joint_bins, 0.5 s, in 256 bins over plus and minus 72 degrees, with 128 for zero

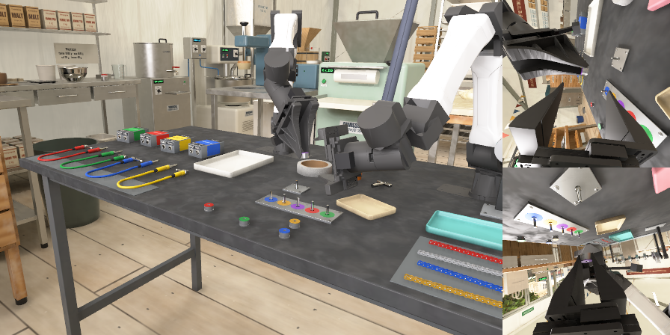R joints 35 -1 123 10 62 -23, 350 -17 102, 26 76 -59, -94 33 1, 19. L joints 15 18 125 -14 23 50, 367 44 104, 5 -97 -25, 4 25 -97, 75. Camera 1031 463 308, -70 -66 -28, -69 73 1

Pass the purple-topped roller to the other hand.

128 128 128 128 127 128 30 131 128 129 120 129 133 151
